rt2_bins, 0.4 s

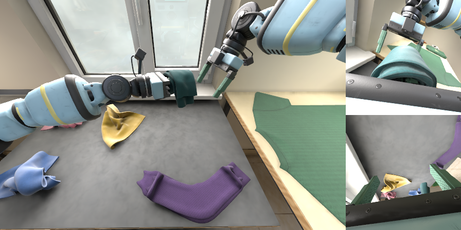R 638 -133 390, -14 41 -90, -95 -32 0, 110. L 597 -44 435, 33 -94 -3, -93 -33 16, 3. Base. Head 0 43. Camera 241 0 610, 73 0 -68, 0 -100 0

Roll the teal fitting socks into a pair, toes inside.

0 128 128 128 128 128 128 0 127 127 114 106 179 124 254 128 128 128 128 128
